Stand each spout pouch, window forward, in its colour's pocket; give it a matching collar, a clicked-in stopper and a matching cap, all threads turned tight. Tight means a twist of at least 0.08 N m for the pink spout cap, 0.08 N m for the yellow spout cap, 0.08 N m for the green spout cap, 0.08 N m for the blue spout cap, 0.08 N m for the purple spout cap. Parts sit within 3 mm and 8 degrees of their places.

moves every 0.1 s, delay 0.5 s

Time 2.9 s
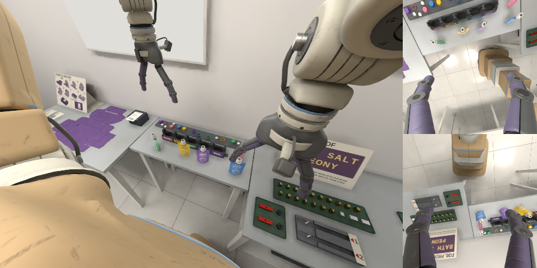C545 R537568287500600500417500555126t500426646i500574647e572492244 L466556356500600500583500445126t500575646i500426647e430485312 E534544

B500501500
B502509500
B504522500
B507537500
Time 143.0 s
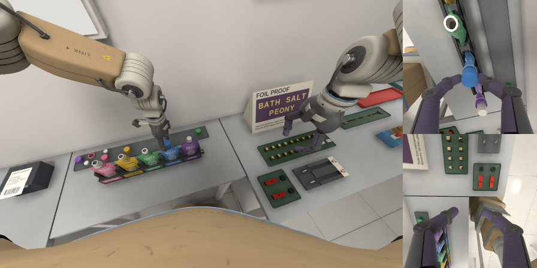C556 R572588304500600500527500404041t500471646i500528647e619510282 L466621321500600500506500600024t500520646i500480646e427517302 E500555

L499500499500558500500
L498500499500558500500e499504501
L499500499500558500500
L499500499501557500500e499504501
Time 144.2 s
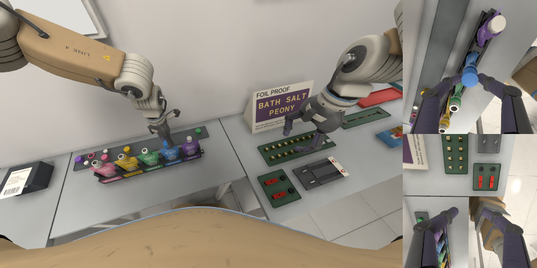C556 R572588304500600500527500404041t500471646i500528647e619510282 L467621321500600500562500422024t500521646i500480646e427516302 E500555

Lt500495498i500508497
L499500499500496500500t500499500i500501500
L499500499500485500500t500502500i500498500
L499500499500472500500t500504500i500496500
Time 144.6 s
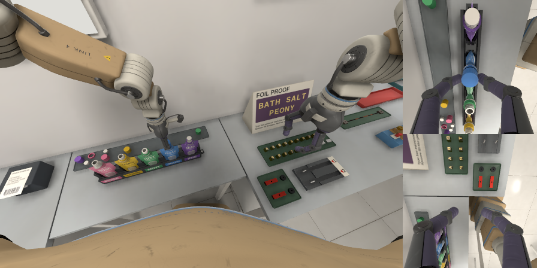C556 R572588304500600500527500404041t500471646i500528647e619510282 L467621321500600500535500407024t500521646i500480646e429514301 E500555

L499499498500458500500t500506500i500494500
L499499498500449500500t500506500i500494500
L498498499500444500500t500503500i500496500
L499499499500445500500
L499499499500444500500
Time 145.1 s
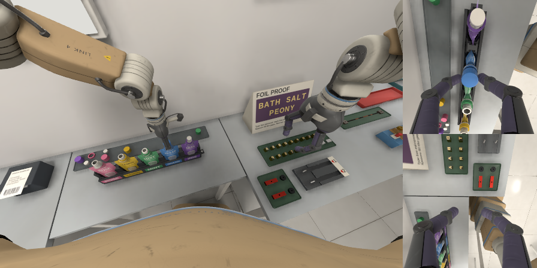C556 R572588304500600500527500404041t500471646i500528647e619510282 L467621322500600500547500412027t500522646i500478647e429515301 E500555

L499499498500444500500e497510502
L499499498500445500500
L499499499500444500500
L499499499500444500500
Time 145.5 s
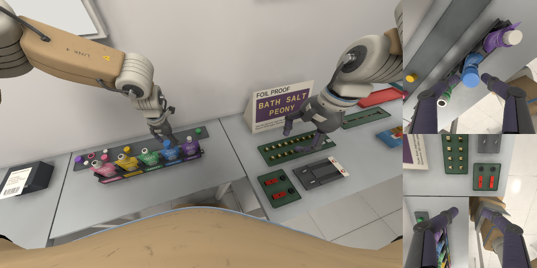C556 R572588304500600500527500404041t500471646i500528647e619510282 L466621321500600500593500464039t500528646i500473647e426519302 E500555

L499499499500444500500
L500499498500445500500e499508501
L500499499500443500500
L499499498500444500500
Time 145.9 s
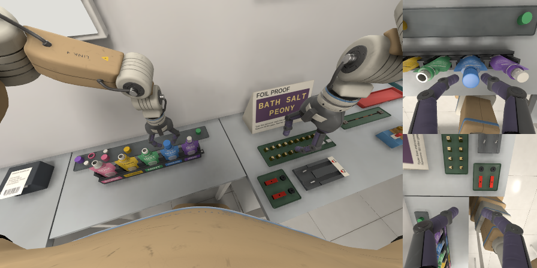C556 R572588304500600500527500404041t500471646i500528647e619510282 L466621321500600500587500550039t500528646i500472647e423524303 E500555

L499499499500443500500e501501500
L499499499500443500500
L500498499500444500500e502496500
L499498498500444500500
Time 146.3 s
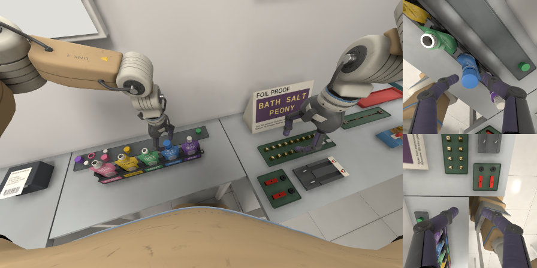C556 R573588304501600500527500404041t500471646i500528647e619510282 L466621321500600500535500594039t500528646i500472647e422527303 E500555

L500498499500444500500e499503501
L499500499500450500500e501499500
L499499499500459500500
L499499498500476500500
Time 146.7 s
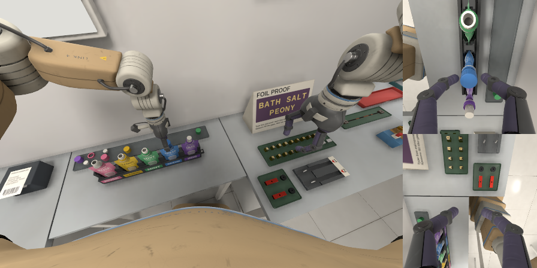C556 R572587304501600500527500404041t500471646i500528647e619509282 L466621321500600500458500591039t500528646i500472647e421528304 E500555

hold
hold
hold
L501499499t500495500i500505500
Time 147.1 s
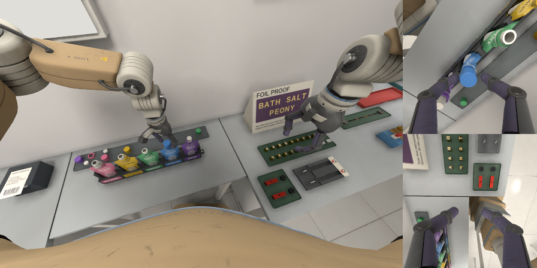C556 R573587304501600500527500404041t500471646i500528647e619509282 L467620321500600500406500534039t500528646i500472647e421527303 E500555

hold
L501499499500502500500i500505500
L500498498500504500500t500495500i500505500
L499498498500513499500t500495500i500505500
L499499499500525499500i500505500
